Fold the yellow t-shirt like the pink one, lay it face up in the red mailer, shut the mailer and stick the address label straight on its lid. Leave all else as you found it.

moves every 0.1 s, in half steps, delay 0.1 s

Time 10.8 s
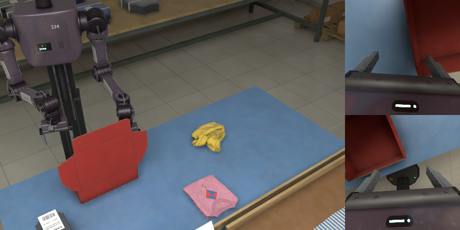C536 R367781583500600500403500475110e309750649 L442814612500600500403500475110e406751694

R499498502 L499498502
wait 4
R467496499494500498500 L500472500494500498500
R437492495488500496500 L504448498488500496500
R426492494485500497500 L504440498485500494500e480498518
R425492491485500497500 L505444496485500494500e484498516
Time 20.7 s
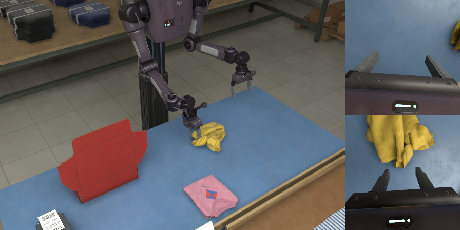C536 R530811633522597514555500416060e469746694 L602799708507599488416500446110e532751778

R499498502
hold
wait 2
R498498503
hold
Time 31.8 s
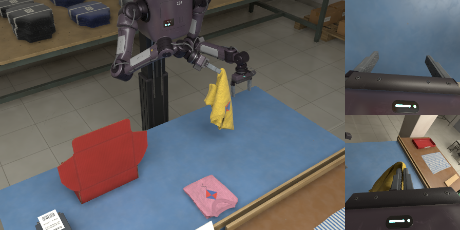C536 R556718635586549487510458410004e438728658 L601799708507599488416500446110e532751778

R497430498495506482500
R497454501498504489500
R499482502498502496500
R499496502498500499500
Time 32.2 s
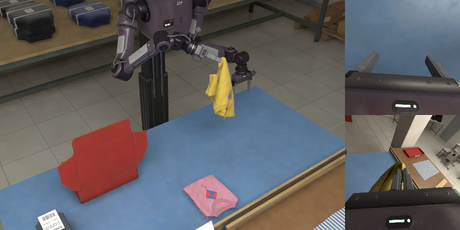C536 R556704634591538481501454411004e438727657 L601799708507599488416500446110e532751778

hold
hold
hold
hold
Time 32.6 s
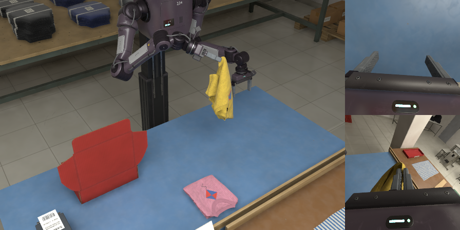C536 R556704634591537481501453412004e438727657 L602799708507599488416500446110e532751778

hold
hold
hold
hold
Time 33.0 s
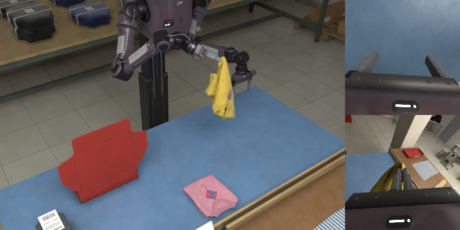C536 R556704634591537481501453412004e438727657 L602799708507599488416500446110e532751778

hold
hold
hold
hold
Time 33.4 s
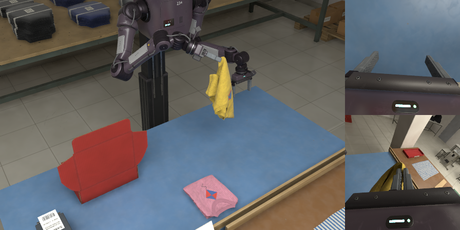C536 R556704634591537481501453412004e438727657 L602799708507599488416500446110e532751778

hold
hold
hold
hold
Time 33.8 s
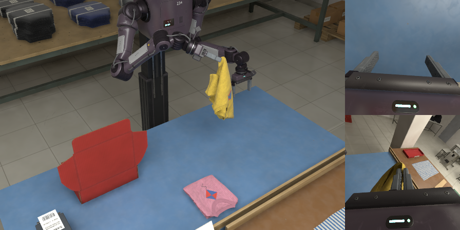C536 R556704634591537481501453412004e438727657 L602799708507599488416500446110e532751778

hold
hold
hold
hold
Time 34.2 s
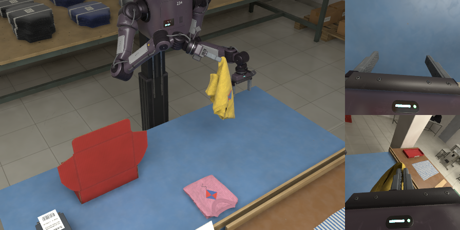C536 R556704634591537481501453412004e438727657 L602799708507599488416500446110e532751778

hold
hold
hold
hold
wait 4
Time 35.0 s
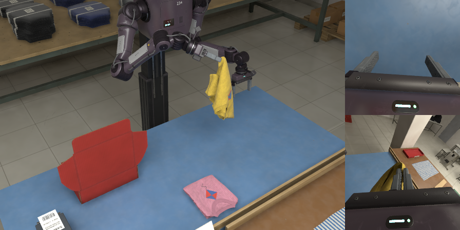C536 R556704634591537481501453412004e438727657 L602799708507599488416500446110e532751778

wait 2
L496492495495512490500
L493486489491522480500
L491482487490526479500
L490482486488526478500
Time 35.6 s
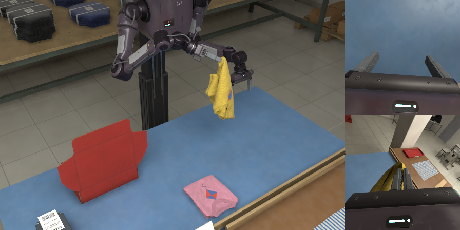C536 R556704634591537481501453411004e438727657 L601798706514598484412505453110e532750782

L491482485488526478500
L491482485490526479500
L491482485488526478500
L490482486488526478500
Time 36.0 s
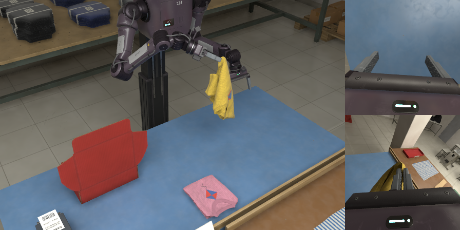C536 R556704634591537481501453412004e438727657 L599794703525593472406517471110e534748793

L488482485488526478500
L488482485488526478500
L488482485490526479500
L489480484490526479500
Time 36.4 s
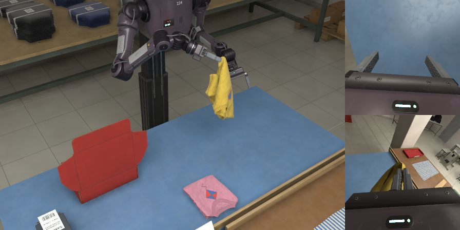C536 R556704634591537481501453412004e438727657 L597790699533585459406531488110e541744805

L488480485488526478500
L485482486488526478500
L486480484489526476500
L486480484489526476500
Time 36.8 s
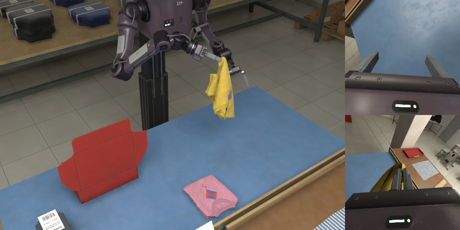C536 R556704634591537481501453412004e438727657 L594786695537575445411546504110e549739813

L485480486490526479500
L485480486490526479500
L486480484488526478500
L484480485488526478500
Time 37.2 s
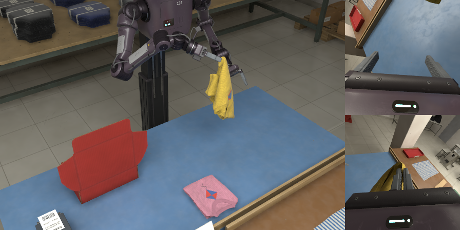C536 R556704634591537481501453412004e438727657 L591782692536563432423561516110e554735818

L482480487490526479500
L484480488490526479500
L484482485488528478500
L484482485488526478500
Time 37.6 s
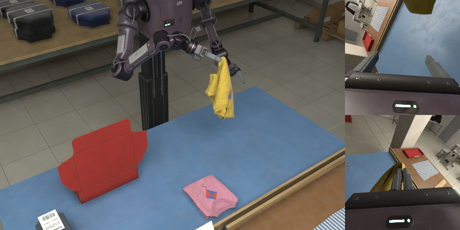C536 R556704634591537481501453412004e438727657 L588778688531552420438575525110e559731820

L482480487489526476500
L482478487489526476500
L482480487490526479500
L482480487490526479500
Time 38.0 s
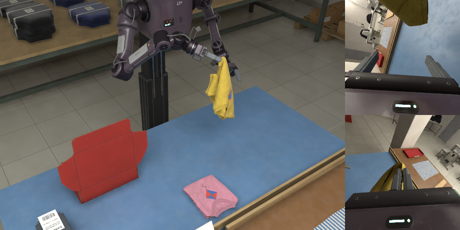C536 R556704634591537481501453412004e438727657 L584774685521540411458586528110e565728821

L481482488490526479500
L481480488488526478500
L480480487488526478500
L479482489490526479500
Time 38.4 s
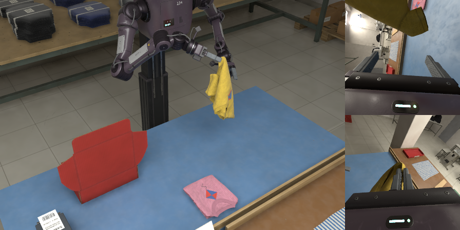C536 R556704634591537481501453412004e438727657 L581770681508529405479594527110e571726820

L480480490490526479500
L482482491490526479500
L489490495494516487500
hold
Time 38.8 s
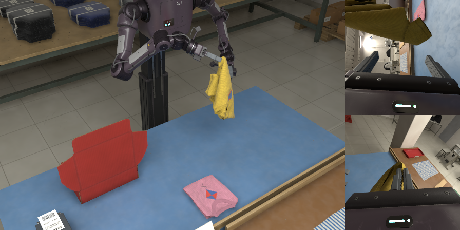C536 R556704634591537481501453412004e438727657 L577766679493521403500598521110e578724818

hold
hold
hold
L497496501
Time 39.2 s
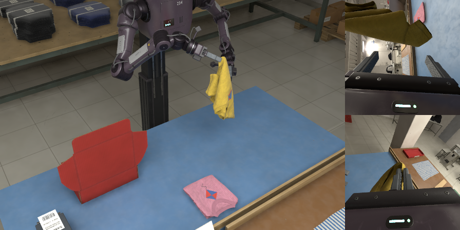C536 R556704634591537481501453412004e438727657 L576766679491521403502598521110e579724818

hold
hold
hold
L487506501498490511496
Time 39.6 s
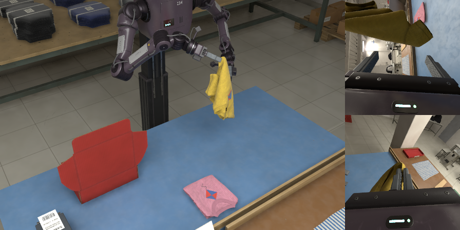C536 R556704634591537481501453412004e438727657 L576765678492521403502598521110e579724818

L478512500495482523493
R496498502 L476514501496478526500
L477514499496478526489
L479514499495478527500
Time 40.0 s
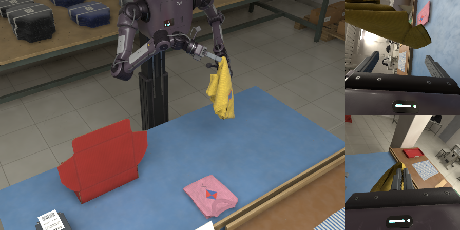C536 R556704634591537481501453412004e438727657 L572768678502518402483597517100e570728818

L482516498496478526496
L483516496496480526500
L483516496496480526496
L483516496496478526500
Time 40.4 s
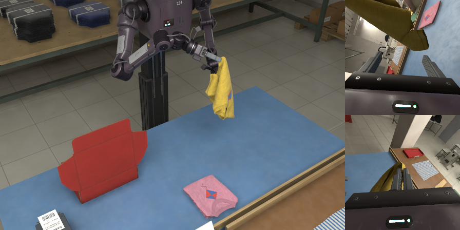C536 R556704634591537481501453412004e438727657 L569772677514516402462592509091e558734817

L484516495495478527496
L484516495495478527500
L484516495496478526497
L487516494496478526500
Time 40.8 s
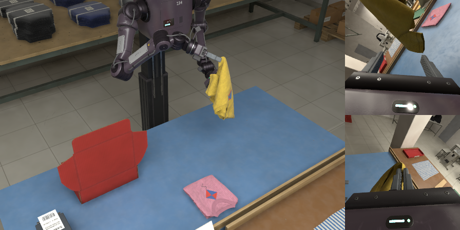C536 R556704634591537481501453412004e438727657 L565776676527516405443582497084e544738814

L487516494496478526496
L487516494496478526500
L489516495495480527497
L490514494489480524500
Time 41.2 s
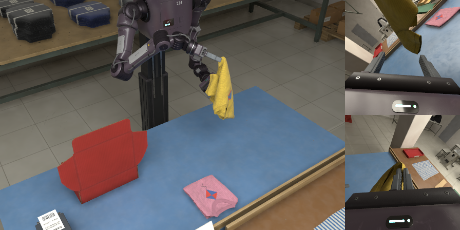C536 R556704634591537481501453412004e438727657 L563779674539520410429569484077e532741809

L490514494486480522497
L491512492484480521500
L492512490484480521497
L494514487484480521500
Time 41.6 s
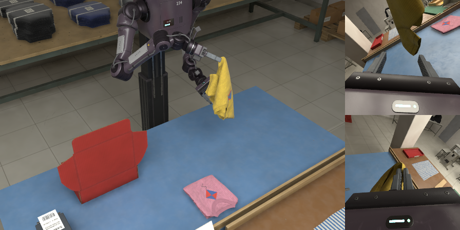C536 R556704634591537481501453411004e438727657 L561783672550518415422553466071e521742802

L494512487485482519500
L497506493490490512500e500508478
Le530512498
L502500504499498502500e532512499
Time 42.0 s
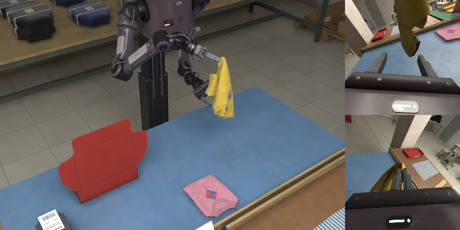C536 R556704634591537481501454411004e438727657 L559785669556517419421540454071e515742795

L500506496494492510497e506508480
Re507504504 L498510489489486517500e489508465
L496506491492488512500e503510473
Le524512489
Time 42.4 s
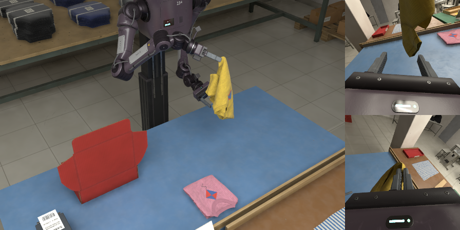C536 R556704634591537481501453412004e438728657 L559787667560517422422531446071e518744792

L502502501499498502500e528510494
L502506497492492509500e504506479
L499510490488486516500e489506462
L499506490493490512500e508510469
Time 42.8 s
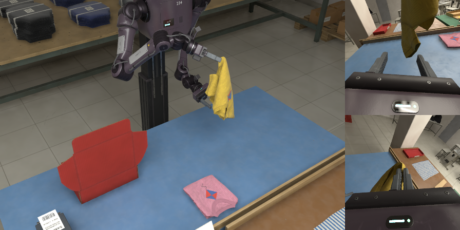C536 R556704634591537481501453412004e439728657 L559788666563517425423524441068e521746789

L498500496498496503497e534514484
L501500503e547514490
L502500504499498502495e544512487
L502504497492492509500e513506473
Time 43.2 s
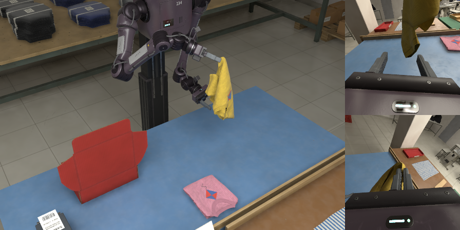C536 R556704634591537481501454411004e439728657 L559788665565518426424521438068e526749785

L501510487488486516500
L499508487491488514500e488502466
L498502496497496505500e515506481
L499500502499500502497e525506487
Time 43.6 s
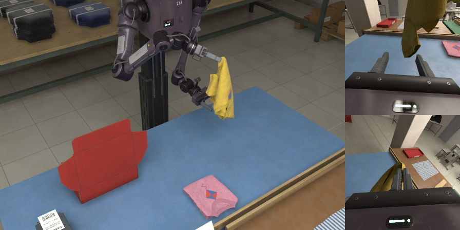C536 R556704634591537481501453411004e439728657 L559790662569519430428510431063e527750779

L504504498493494507500e506502475
L503510488489486514500e485500457
L500508488491488514500e484498462
L499502494e495498482
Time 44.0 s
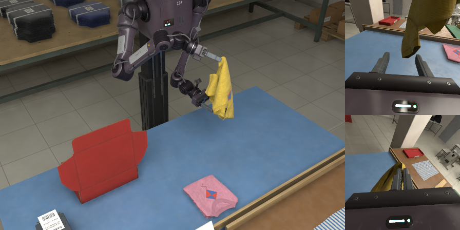C536 R556704634591537481501453412004e439728657 L559792660572520434432501427060e528750774

Le499500494
hold
L501498506
hold
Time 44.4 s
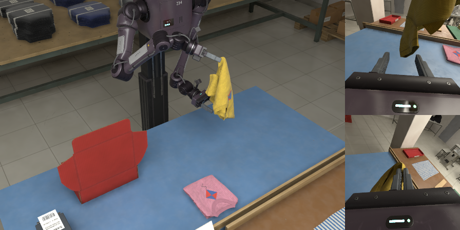C536 R556704634591537481501453411004e438728658 L559792660572521434433500426060e527750772

hold
L502500504
hold
hold
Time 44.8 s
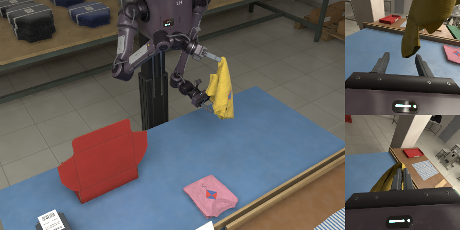C536 R556704634591537481501453411004e439728658 L560792660572521434433500426060e527750773

hold
hold
hold
hold
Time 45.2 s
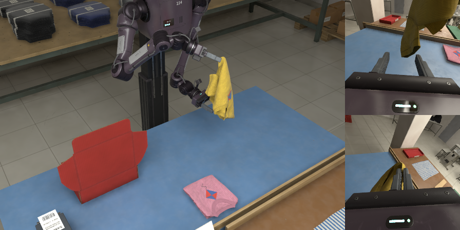C536 R556704634591537481501453411004e439728658 L560792660572521434433500426060e527750773

hold
hold
hold
hold
hold
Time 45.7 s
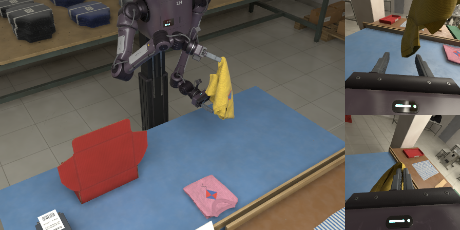C536 R556704634591537481501453411004e439728658 L560792660572521434433500426060e527750773

hold
L513504487
L527510472500498500497e517504461
L531512465e523504456
L529510466e524500458
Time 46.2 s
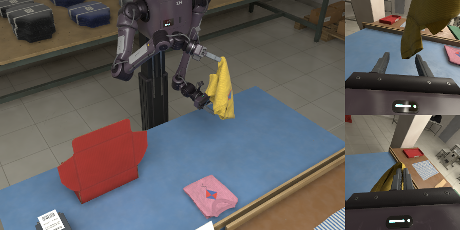C536 R556704634591537481501453412004e439728657 L563794656573521435433500425060e529750769

L524508473e525498464
L520506480e518498471
L515504488e514498478
L509502494e511498483
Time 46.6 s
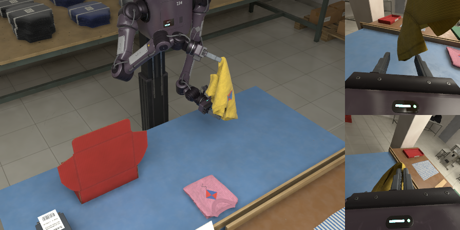C536 R556704634591537481501453411004e439728657 L569796650573521435433500425057e534750761

L506500499500500500497
L502500501
hold
hold
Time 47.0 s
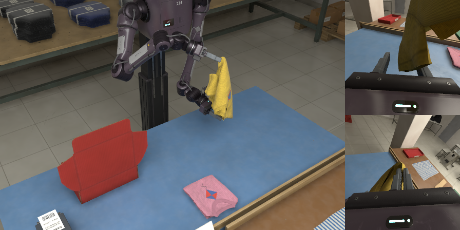C536 R556704634591537481501453411004e438728658 L569796649573521435433500425054e535750759

L501498503498500499490
hold
hold
hold
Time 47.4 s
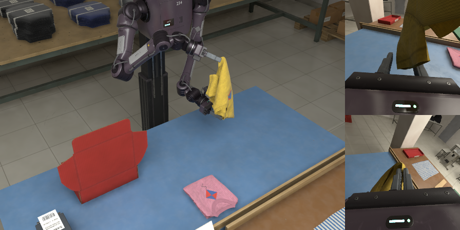C536 R556704634591537481501453411004e439728658 L569796649573520435433500425044e535750759

L501498503499500502489
hold
hold
hold
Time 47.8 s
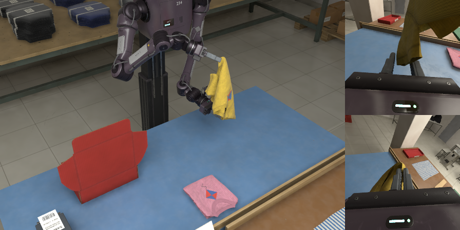C536 R556704634591537481501453411004e439728658 L569796649573521435433500425033e535750759

L501498503500500500489
hold
hold
hold
